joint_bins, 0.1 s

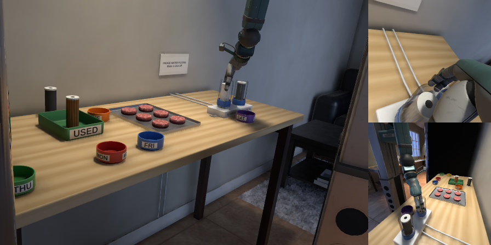R joints 54 81 87 -23 18, 412 -441 120, 14 12 -98, 37 -93 -6, 87, tips 15 -4 125, 21 98 126, 4 98 125. Torso joints 965. Camera -28 836 361, 41 -86 -30, -88 -46 11

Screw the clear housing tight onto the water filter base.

126 130 113 158 93 232 128 128 128 128 128 128 128 128 128 128
